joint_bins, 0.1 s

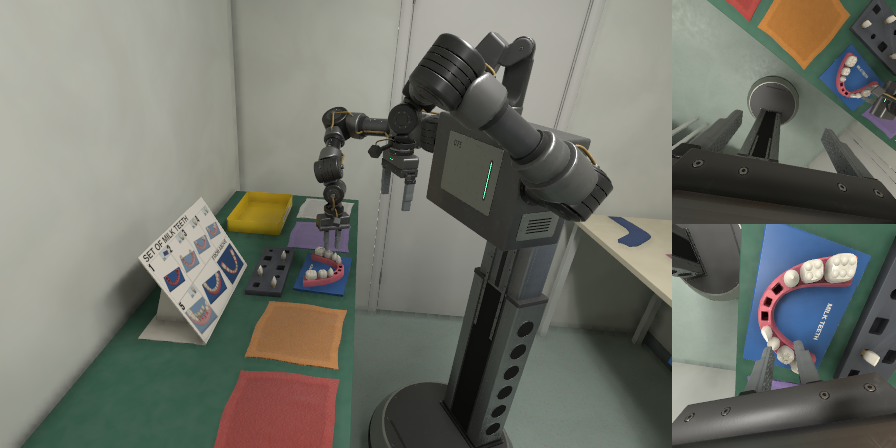R joints 86 58 -119 124 -63 -20 61, 366 -368 906, 1 0 -100, 100 2 1, 28. L joints 125 -6 -88 118 -71 29 -140, 313 -47 1213, 0 0 -100, 0 -100 0, 110. Torso joints 842. Base. Camera 804 818 1588, -32 -85 -43, -94 33 6

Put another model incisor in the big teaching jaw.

129 128 130 119 128 134 127 73 128 128 128 128 128 128 128 255 128 128 128 128
